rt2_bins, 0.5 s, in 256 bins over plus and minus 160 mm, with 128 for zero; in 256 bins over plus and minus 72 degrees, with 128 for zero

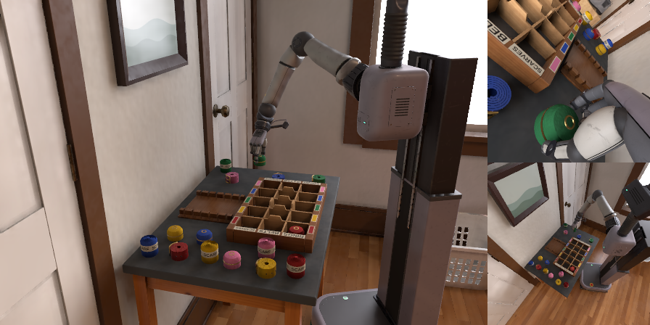R 389 -345 92, 0 0 -100, 58 81 0, 27, tips 13 12 104, 13 67 105, 5 37 55, -9 35 49. Base. Camera 659 1192 679, -12 -92 -36, -99 14 -2

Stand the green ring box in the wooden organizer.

0 122 219 130 128 128 165 215 128 127 128 128 129 128 128 129 127 128 129 126 128 128 128
